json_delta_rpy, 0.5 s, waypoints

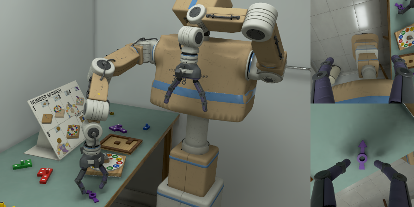R 474 -222 41, 0 0 -100, -89 46 0, 53, tips 0 -35 146, 0 35 147. L 281 42 372, 0 0 -100, 0 -100 0, 126, tips 0 75 146, 0 -74 147. Base. Camera 1313 450 723, -85 -43 -31, -47 88 5

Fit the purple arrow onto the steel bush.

{"right": {"position": {"x": -0.3, "y": 0.5, "z": -24.9}, "rotation": {"roll": -0.3, "pitch": -0.3, "yaw": 0.0}, "grip": 0.26, "thumb": {"thumb_x": 0.0, "thumb_y": 10.8, "thumb_z": 0.1}, "index": {"index_x": 0.0, "index_y": -11.0, "index_z": 0.1}}, "left": {"position": {"x": 0.0, "y": -0.4, "z": -0.1}}, "base": {"forward": 0.2, "left": 0.1, "turn_left": 0.1}}
